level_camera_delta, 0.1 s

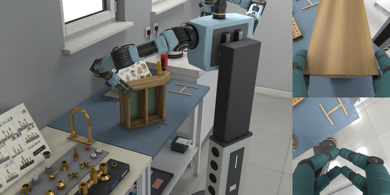R 394 544 2228, 0 100 0, 85 0 53, 0, tips 19 -10 129, 19 4 127, -19 6 127, -19 -8 128. L -120 803 1802, 63 70 33, 47 0 -88, 112, tips 19 66 131, 19 -66 131, -19 -66 131, -19 66 131. Base. Camera 1869, 0 43 90, 100 0 0

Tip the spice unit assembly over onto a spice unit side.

R500500500500500500504t500498501i500504502m500503502r500498502 L500500500500500500499i500500500m500501499r500499500 B500500500
